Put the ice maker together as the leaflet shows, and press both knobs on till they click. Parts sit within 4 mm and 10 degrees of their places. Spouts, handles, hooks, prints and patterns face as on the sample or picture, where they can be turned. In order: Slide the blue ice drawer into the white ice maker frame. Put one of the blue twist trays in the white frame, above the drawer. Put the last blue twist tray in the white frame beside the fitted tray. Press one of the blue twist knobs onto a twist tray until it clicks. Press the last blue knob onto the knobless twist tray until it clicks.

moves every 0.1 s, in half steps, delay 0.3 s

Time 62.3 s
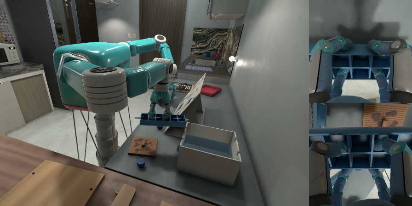C524 R509582395500600499434501575041t500471622i530500622m500526622r473500621e472529335 L531609519500600500518500402040t500524621i525500622m500471622r470500622e510518577

R579494431498520499500i460497475m504470483r530496484 Li468496481m501535480r536496479
R587504446498516499500i460497474m504470483r530496483 Li468496482r536496480
R591514461501512498500i460496474m504470483r530496483 Li469496482m501535481r536496480
R586520477501506498500i460496474m505470483r530496483 Li469495482m501535481r536496480
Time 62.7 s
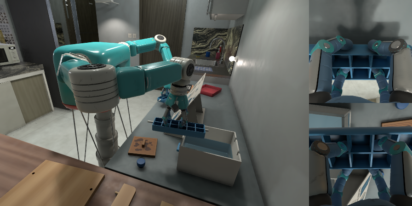C524 R524579377499600498449501586041t500471622i530500622m500526622r473500621e467527332 L531609519500600500518500402040t500524622i525500622m500471622r470500622e510518577

R575520487i460496475m505470484r530496484 Lt500481491i469495482m501535481r536496480
R557516496i460496475m505470484r530496484 Li469495482m501535481r536495480
R540512499i460496474m505470483r530496484 Li469495482m501535481r536495480
R522506499i460496474m505470483r530496484 Li469495482m501535481r536495480
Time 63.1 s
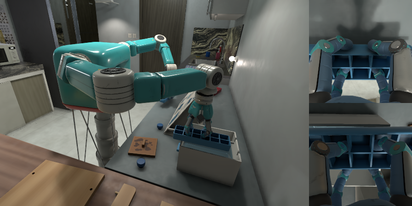C524 R543583369499600499456501590041t500471622i530500622m500526622r473500621e476530338 L531609519500600500518500402040t500524622i525500622m500471622r470500622e510518577

R506500501498502499500i460496474m505471483r529495484 Li469495482m501535480r536495480
R499496502i461496475m505471484r529495485 Li469495482m501535480r536495480
Ri461496475m505471484r529495485 Li469495482m501535480r536495480
Ri460496474m505471484r529495484 Li469495482m501535480r536495480
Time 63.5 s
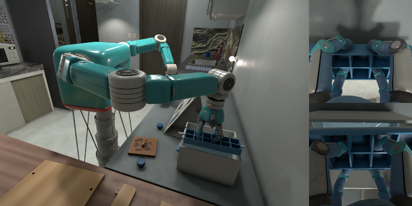C524 R551586368499600498456501590041t500471622i530500622m500526622r473500621e483532345 L531609519500600500518500402040t500524622i525500622m500471622r470500622e510518577

R498502508i460496474m505471484r529495484 Li469495482m501535480r536495480
R500514518501504498500i460496474m505471484r529495484 Lt500482491i469495482m501535480r535495480
R500522518i461496475m506471485r529495485 Li469495482m501535480r535495480
R500524509i461496475m506471485r529495485 Li469495482m501535480r536495480
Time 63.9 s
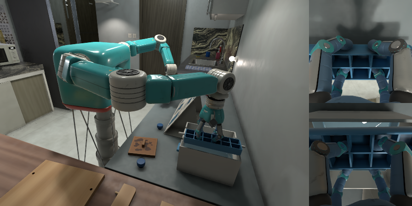C524 R551586368499600498456502590041t500471622i530500622m500526622r473500621e483532345 L531609519500600500518500402040t500524622i525500622m500471622r470500622e510518577

R498526504i460496474m506471484r529495485 Li469494482m501535480r536495480
R497526501i460496474m506471484r529495485 Li468494482m501535480r536495480
R498524499i460495474m506471484r528495485 Li468494482m501535480r536495480
R498522499i461495474m506472484r528494485 Li468494482m501535480r536494480
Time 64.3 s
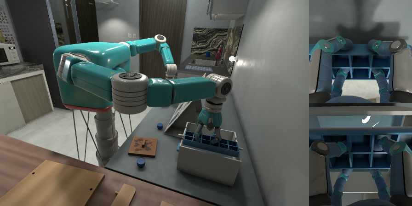C524 R552592371500600498458502591041t500471622i530500622m500526622r473500622e484535346 L531609519500600500518500402040t500525622i525500622m500471622r470500622e510518577

R498516499i461495474m506472484r528494485 Li468494482m501535480r536494480
Ri461495475m506472485r528494486 Li468494482m501535480r536494480
Rt501527486i461495476m506472485r528494486 Lt500482492i468494482m501535480r536494480
Ri461495475m506472485r528494486 Li469494482m501535480r536494480
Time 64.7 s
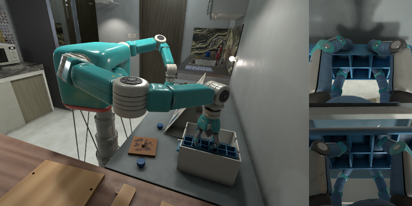C524 R552598371500600498458502591041t500471622i530500622m500526622r473500621e484538346 L531609519500600500518500402040t500525622i525500622m500471622r470500622e510518577

Rt501528485i461495474m506472485r528494485 Li469494482m501535480r536494480
Rt501528485i461495474m507472485r528494485 Li469494482m501535480r535494480
Rt500520491i470497485m504479491r521497492 Lt500483492i469494482m501535480r535494480
Rt500506498i490499497m502494498r506499498 Li469494483m501534481r535494481
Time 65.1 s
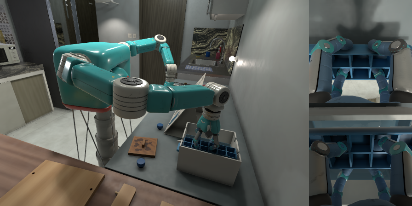C524 R552598371500600498458502591041t500471622i530500622m500526622r473500622e484538346 L531609519500600500518500402041t500525622i525500622m500471622r470500622e510518577

Rt500499500i501500500m500501500r499500500 Li469493483m501534481r535494481
Rt500498500i502500500m500502500r498500500 Li470493483m501534481r535494481
Rt500497500i502500500m500503500r497500500 Li470493483m501534481r535494481
Rt500497500i503500500m500505500r495500500 Li470493483m501534481r535493481
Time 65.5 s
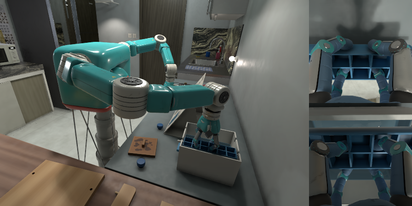C524 R552598371500600498458502591043t500470622i531500622m500527622r472500622e484538346 L531609519500600500518500402041t500525622i525500622m500471622r470500622e510518577

Rt500494500i505500500m500508500r493500500 Li470493483m501534481r535493481
R497498501m500507501r494500501 Lt500484493i470493483m501534481r535493481
Rt500497501 Li469493483m501534481r535493481
Li469493483m502534481r535493481
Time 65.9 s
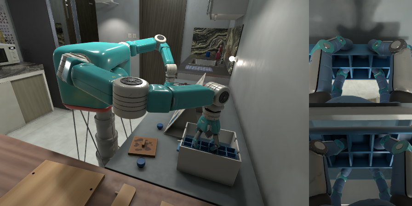C524 R552598371500600498458502591051t500466622i534500623m500531622r468500622e484538346 L531609519500600500518500402041t500525622i525500622m500471622r470500622e510518577

R498492499r499500500 Li470493483m502534481r535493481
R497472501m500501500r499500500 Li470493483m502534481r534493481
R496450503t500505500i496500501m500496500r504500500 Li470493483m502534481r534493481
R496436505498494499500r504500500 Li470493483m502534481r534493481
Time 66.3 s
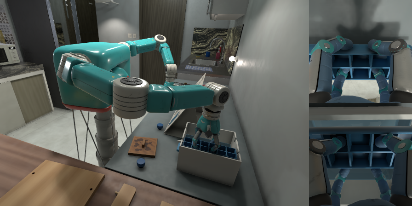C524 R552598371500600498458502591061t500462623i538500623m500537623r464500623e484538346 L531609519500600500518500402041t500525622i525500622m500471622r470500622e510518577

R491428509498484499500i496500500 Li470493483m502534481r534493481
R487420518500470500500t500504499i495500499m500495499r505500499 Li470493483m502534481r534493481
R481416526500456500500t500501500i498500500m500499500r501500500 Li470492483m502534481r534493481
R472418540500444500500 Li470492483m502534481r534493481
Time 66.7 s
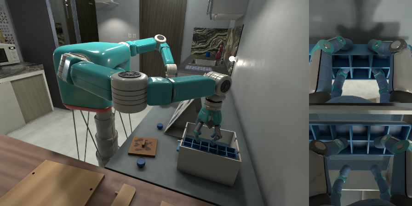C524 R551587372501600497455503589054t500466623i535500623m500534623r466500623e484534346 L531609519500600500518500402041t500525622i525500622m500471622r470500622e510518577

R462428557498438499500t500499500 Lt500485493i470492483m502534481r534493481
R452454574498440499500m500501500 Li470492483m502534481r534493481
R444484586498446499500 Li470492483m502534481r534492481
R440508594500450500500 Li469492483m502534481r534492481
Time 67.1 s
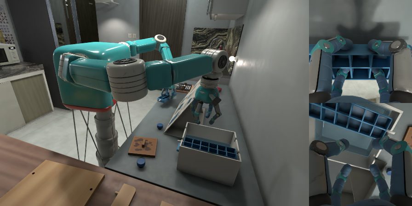C524 R547570379502600498426503567051t500468623i533500623m500532623r468500623e483526345 L531609519500600500518500402041t500525622i525500622m500471622r470500622e510518577

R440522595500454500500e515506516 Li469492482m502535480r535492480
R440528594500456500500 Li469492482m502535480r535492480
R441530592497456501500 Li469492482m502535480r535492480
R444538591497454501500 Li469492482m502535480r535492480
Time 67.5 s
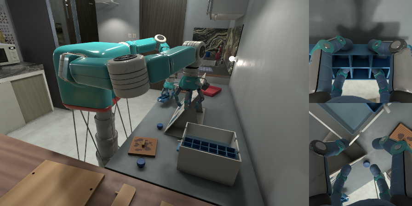C524 R535568398503600498405504532052t500467623i533500623m500533623r468500623e484524346 L531609519500600500518500402041t500525622i525500622m500471622r470500622e510518577

R448548586498452499500 Li469492482m502535480r535492480
R452564574498448499500 Li469492482m502535480r535492480
R459576563498448499500 Li469492482m502535480r534492480
R470580545498452499500 Li469492482m502535480r534492480
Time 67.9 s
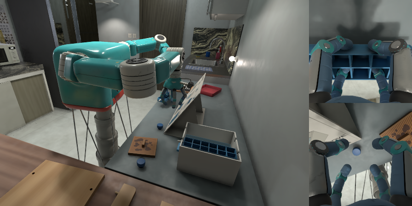C524 R522576419504600497400504497052t500467623i533500623m500533623r468500623e489526353 L531609519500600500518500402041t500525622i525500622m500471622r470500622e510518577

R480580533498456499500 Li469492482m502535480r534492480
R485570522499464502500 Li469491482m502535480r535492480
R489556515499472502500 Lt500485494i469491482m502535480r535492480
R493540510498480499500 Li469491482m502535480r535492480
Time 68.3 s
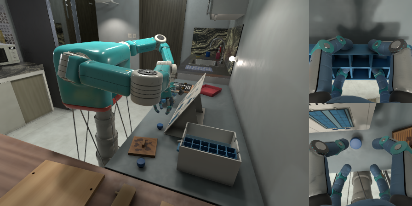C524 R514593431506600498409504460052t500467623i533500623m500533623r468500623e494536361 L531609519500600500518500402041t500525622i525500622m500471622r470500622e510518577

R494528508499486497500 Li469491482m502535480r535492480
Li469491482m502535480r534492480
R497500501500498500500 Li470491483m502534481r534491481
Lt500486494i470491484m502534481r534491481
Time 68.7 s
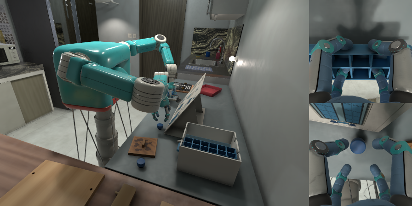C524 R512605434506600498419503442052t500467623i533500623m500533623r468500623e495543365 L531609519500600500518500402041t500525622i525500622m500471622r470500622e510518577

Li470491483m502534481r533491481
R498500499 Li470491483m502534481r533491481
R500516500 Li470491483m502534481r533491481
R501530503 Li470491483m502534481r533491481
R501534503 Li470491483m502534481r533491481
R499532502502502501500 Li470491483m502534481r533491481
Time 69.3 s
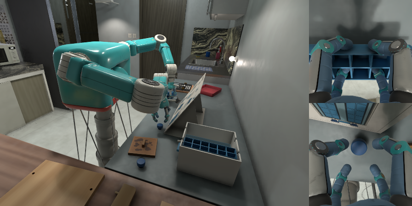C524 R512607435506600498420504440052t500467623i533500623m500533623r468500623e495544365 L531609519500600500518500402041t500525622i525500622m500471622r470500622e510518577

R498528499 Li470491483m502534481r533491481
R498522499500500500500 Li470491483m502534481r533491481
R499512502 Li470491483m502534481r533491481
R497502501 Li470491483m502534481r533491481
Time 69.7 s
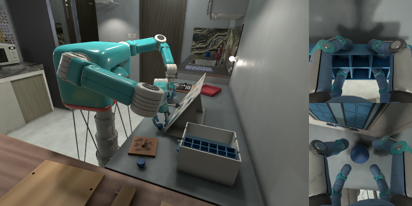C524 R512614435506600498419504441052t500467623i533500623m500533623r468500623e494549366 L531609519500600500518500402041t500525622i525500622m500471622r470500622e510518577

Li470491483m502534481r533491481
Rt500505500i495500500m500495500r504500500 Li470491483m502534481r533491482
Rt500512500i488500500m500488500r511500500 Li470491483m502534481r533491482
Ri488500500r511500500 Li470491483m502534481r533491482
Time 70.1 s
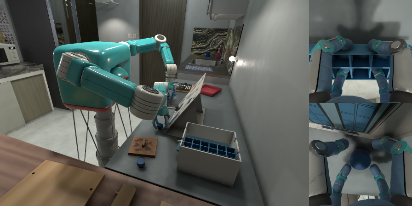C524 R512618435506600498419504441052t500467623i533500623m500533623r468500623e494551366 L531609519500600500518500402041t500525622i525500622m500471622r470500622e510518577

Rt500512500i487500500m500488500r512500500 Li470491483m502534481r533491482
Rt500502499i495500498m500496498r504500498 Li470491483m502534481r533491482
Rt500510494i484500491m500483491r517500491 Li470491483m502534481r533491482
Rt500517489i474500483m500472483r527500483 Li470491483m502534481r533491482
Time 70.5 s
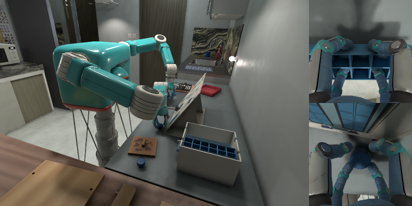C524 R512618435506600498419504441034t500477623i524500624m500525623r475500623e494551366 L531609519500600500518500402041t500525622i525500622m500471622r470500622e510518577

Ri476500485m500474485 Li470491483m503534481r533491482
R500494500r526500485 Li470491483m503534481r533491482
R500482500t500515492i478500487m500474485 Li470491483m503534481r533491482
R497470501 Li470491483m503534481r533491482
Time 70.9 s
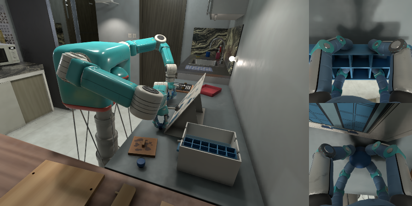C524 R512618435506600498419504441027t500481621i519500622m500522622r478500622e494551366 L531609519500600500518500402041t500525622i525500622m500471622r470500622e510518577

R497462501 Li470491483m503534481r533491482
R499460502 Li470491483m503534481r533491482
R498466499 Li470491483m503534481r533491482
R498476499 Li470491483m503534481r533491482
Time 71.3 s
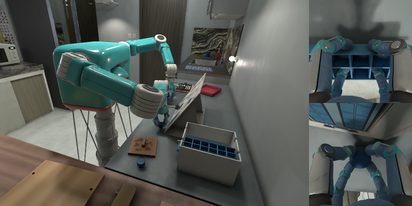C524 R512614435506600498419503441027t500481621i519500621m500522622r478500622e494549366 L531609519500600500518500402041t500525622i525500622m500471622r470500622e510518577

Li470491483m503534481r533491482
R497494501 Li470491483m503534481r533491482
Li470491483m503534481r533491482
Li470491483m503534481r533491482
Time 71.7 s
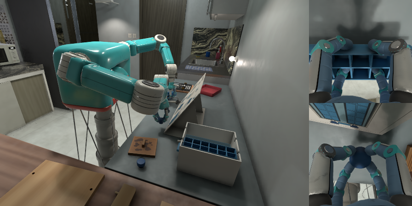C524 R512608435506600498419504441027t500481621i519500621m500522622r478500622e495545365 L531609519500600500518500402041t500525622i525500622m500471622r470500622e510518577

R500496500 L495494496i470491483m503534481r533491482
R500484500 L488484483i470491483m503534481r533491482
R498470499 L478470467i470491483m503534481r533491482
R496462500m499474485r526501485 L465454448i470491483m503534481r533491482
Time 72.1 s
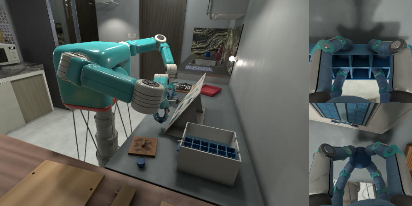C524 R512607435506600498419504441027t500481621i519500621m500522622r478500622e495545365 L531609519500600500518500402041t500525622i525500622m500471622r470500622e510518577

R497460501i478501488m499474485r526501485 L456442435i469491483m503534481r532491482
R500466500i478501488m499474485r526501485 L450436428i469491483m503534481r532491482
R498476499i478501488m499474485r526501485 L449436425i469491483m503534481r532491483e517460440
Ri478501488m498474485r526501485 L451438426i470491483m503534481r532491482
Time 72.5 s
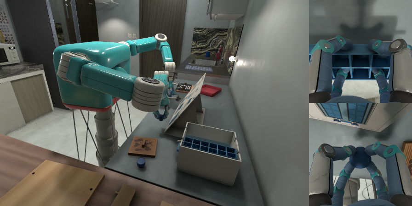C524 R512602435506600498419504441027t500481621i519500621m500522622r478500622e495542365 L526604511500600500518500402041t500525622i525500622m500471622r470500622e512515573

Ri478501488m498474485r526501485 L454438429i470491483m503534480r532491482
R499496502i478501488m498474485r526501485 L458446438i470491483m503534481r532491483
Ri478501488m498474485r526501485 L466456451i470491483m503534481r532491483
Ri478501488m498474485r526501485 L475468464i469491483m503534481r532491483
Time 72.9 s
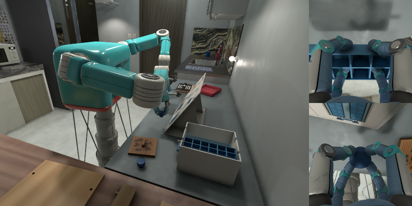C524 R512598435506600498419504441027t500481621i519500622m500522622r478500622e495540365 L516590495500600500518500402041t500525622i525500622m500471622r470500622e515507561

R498498499i478501488m498474485r526501485 L483478474i469491483m503534481r532491483
Ri478501488m498474485r526501485 L491486487i470491483m503534481r532491483
Rt500514493i478501488m498474485r526501485 L496494498i470491483m503534480r532491482
Ri478501488m498474485r526501485 Li470491483m503534480r532491482
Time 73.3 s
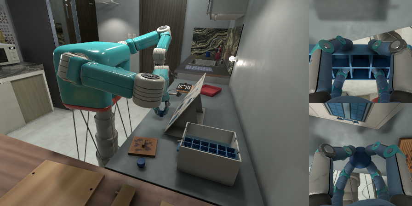C524 R512597435506600498419503441027t500481621i519500622m500522622r478500622e496540365 L508581483500600500518500402041t500525622i525500622m500471622r470500622e517502551

Ri478501488m498474485r526501485 L499498502i470491483m503534481r532491483
Ri478501488m498474485r526501485 Li469491483m503534481r532491483 B500500499
Ri478501488m498474485r526501485 Li469491482m503534480r532491482 B500500494
Ri478501488m498474484r526501484 Li470491483m503534481r532491483 B501500484
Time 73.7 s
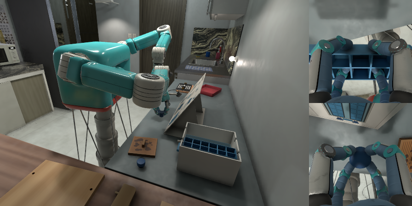C524 R512597435506600498419503441027t500481621i519500622m500522622r478500622e495540365 L507579482500600500518500402041t500525622i525500622m500471622r470500622e517501549

Ri479501488m497474484r526501484 Li470491483m503534480r532491482 B502500472
Ri479501488m497474484r526501484 Li470491483m503534481r532491483 B503499462
Ri478501488m497474485r526501485 L499498497i469491483m503534481r532491483 B503498454
R501498498i478501488m497474485r526501485 Li469491482m503534480r532491482 B503496446
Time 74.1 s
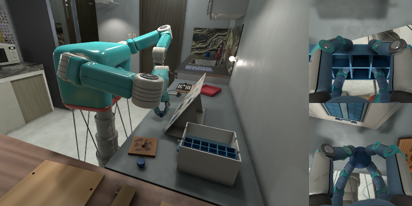C524 R512597434506600498418503443027t500481621i519500622m500521622r478500622e494540364 L508579481500600499516499401041t500525622i525500622m500471622r470500622e519501548

Ri478501488m497474485r526501485 Li470491483m503534481r532491483 B504494439
R498498499i479501488m497474485r526501485 Li470491483m503534480r532491482 B505492435
Ri479501488m497474485r526501485 Li470491483m503534481r532491483 B505490434
Ri479501488m497474485r526501485 Li469491483m503534481r532491483 B505488432
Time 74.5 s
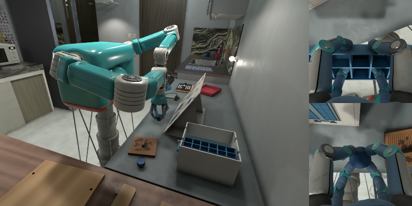C524 R508597423505600497411503455027t500481621i519500622m500521622r478500622e480540356 L510580470500600499502499400041t500525622i525500622m500471622r470500622e531501534

Ri479501488m497474485r526501485 L498496499i469491482m503534480r532491482 B506485432
R498498499i479501488m497474484r526501484 Li470491483m503534481r532491483 B506482432
Ri479501488m497474484r526501484 Li470491483m503534480r532491482 B506480435
Ri479501488m497474484r526501484 Li470491483m503534481r532491483 B506477437
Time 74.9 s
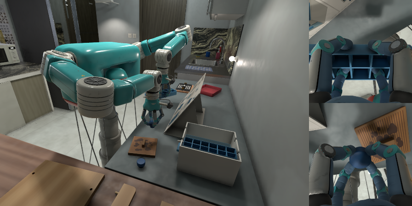C524 R499597407505600496403504476027t500481621i519500622m500521622r478500622e457540348 L512579452500600500480500402041t500525622i525500622m500471622r470500622e547501511

Ri479501488m497474484r526501484 Li469491483m503534481r532491483 B507474441
Ri479501488m497474484r526501484 Li469491482m503534480r532491482 B508472446
Ri479501488m497474484r526501484 Li470491483m503534481r532491483 B508470457
Ri479502488m497474484r526501484 L500498500501500498500i470491483m504534480r532491483 B508468472
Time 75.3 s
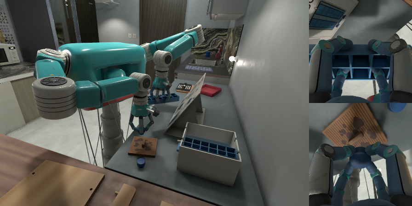C524 R487597393504600495400504498027t500481621i519500622m500521622r478500622e433540345 L510579434500600500458500409041t500525622i525500622m500471622r470500622e556501484

Ri479502488m497474484r526501484 Li470491483m504534480r532491483 B507466483
Ri479502488m497474484r526501484 Li469491483m504534481r532491483 B505465494
R501496503i479502488m497474484r526501484 L501496503i469491483m504534481r532491483 B504464500
Ri479502488m497474484r527501484 L499496506i470491483m504534480r532491483
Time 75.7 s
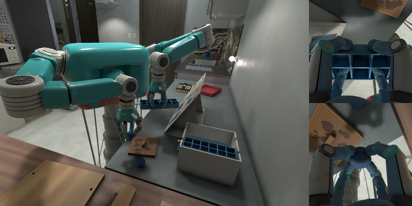C524 R475597383503600495401504517027t500481621i519500622m500521622r478500622e413540346 L505579419500600500442500419041t500525622i525500622m500471622r470500622e560501459

Ri479502488m497474484r527501484 Li470491483m504534480r532491483
Ri479502489m497474484r527501484 Li470491483m504534480r532491483
Ri479502489m497474484r527501484 L498496504i469491482m504534480r532491483
Ri479502489m496474484r527501484 Li469491482m504534480r532491483
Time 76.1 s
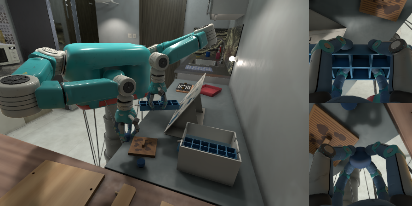C524 R474597382503600495402504519027t500481621i519500622m500521622r478500622e412540346 L505579417501600500440500420041t500525622i525500622m500471622r470500622e561501455

Ri479502489m496474484r527501484 Li470491483m504534480r532490483
Ri479502489m496474484r527501484 Li470491483m504534480r532490483
Ri479502489m496474484r527501484 Li470491483m504534480r532490483
Ri479502489m496474484r527501484 Li469491482m504534480r532490483
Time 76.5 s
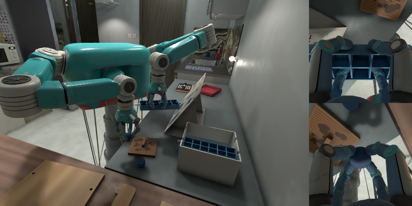C524 R475597382503600494402504518027t500481621i519500622m500521622r478500622e412540346 L505579418501600500441500419041t500525622i525500622m500471622r470500622e561501456

Ri479502489m496474484r527501484 Li469491482m504534480r532490483
Rt499515492i479502489m496474484r527501484 L496492498500502500500i470491483m504534480r532490483 B500500500
Rt499515492i479502489m496474484r527501484 L488474488500508500500i470491483m504534480r532490483
Ri480502489m496474484r527501484 L481454475500514500500i470491483m504534480r532490483
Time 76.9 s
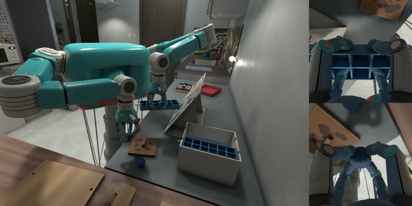C524 R475597382503600495402504518027t500481621i519500622m500521622r478500622e412540346 L506579417500600500441500419041t500525622i525500622m500471622r470500622e561501456

Ri480502489m496474484r527501484 L489440453500522500500i469491482m504534480r532490483
Ri480502489m496474484r527501484 L510442436500526500500i469491482m504534480r532490483
Ri480502489m496474484r527502483 L548468436500520500500i470491483m504534480r532490483
Ri480502489m496474484r527502483 L580500443500512500500i470491483m504534480r532490483
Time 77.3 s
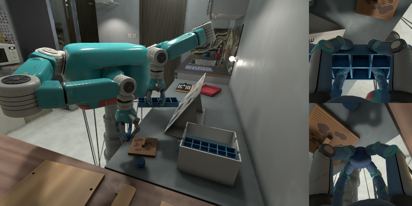C524 R474597382503600494402504518027t500481621i519500622m500521622r478500622e412540346 L503573413500600500435500424041t500525622i525500622m500471622r470500622e559499455

Ri480502489m496474484r527502483 L596520450500508500500i470491483m504534480r532490483
Rt499514492i480502489m496474484r527502484 L599528458500508500500i469491482m504534480r532490483e523530513
Rt499514492i480502489m496473484r527502484 L599532467500512500500i469491482m504534480r532490483
Rt499514492i480502489m496473484r527502483 L600532476498514499500i470491483m504534480r532490483
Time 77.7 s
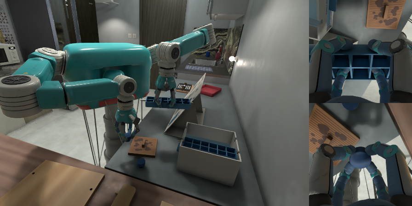C524 R475597382503600495402504518027t500481621i519500622m500521622r479500622e412540346 L516568399500600500425500434041t500525622i525500622m500471622r470500622e559501454

Ri480502489m496473484r527502483 L603536484498518499500i470491483m504534480r532490483
Ri480502489m496473484r527502483 L597536491500520500500i470491483m504534480r532490483
Rt499514493i480502490m496473484r527502484 L581532496500520500500i469491482m504534480r532490483
Rt499514493i480502490m496473484r527502484 L564526499500516500500i469491482m504534480r532490483
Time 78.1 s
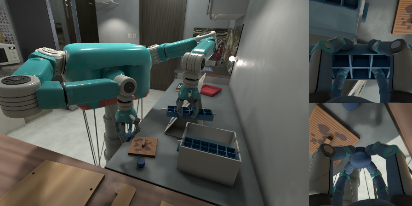C524 R475597382503600495402504518027t500481621i519500622m500521622r479500622e412540346 L539576392500600500419500441041t500525622i525500622m500471622r470500622e565508457

Rt499514493i480502490m496473484r527502484 L548518501499512497500i470491483m504534480r531490483
Rt499514493i480502489m496473484r527502484 L532510502499508497500i470491483m504534480r531490483
Ri480502489m496473484r527502483 L514502502t501486494i470491482m504534480r531490483
Ri480502489m496473484r527502483 Lt501486494i469491482m504534480r532490483
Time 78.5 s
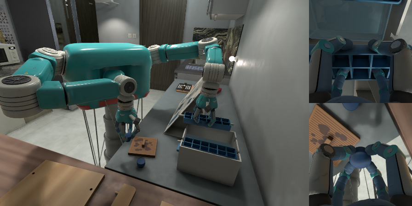C524 R475597382503600495402504518027t500481621i519500622m500521622r479500622e412540346 L556584392500600501412500452041t500525622i525500622m500471622r470500622e569515461

Rt499514493i480502490m496473484r527502484 Lt501486494i469491482m504534480r532490483
Rt499514493i480502490m496473484r527502484 Lt501486494i469491482m504534480r532490483
Rt499514493i480502490m496473484r527502484 Lt501486494i470491483m504534480r532490483
Rt499514493i480502490m496473484r527502484 Lt501486494i470491483m504534480r532490483
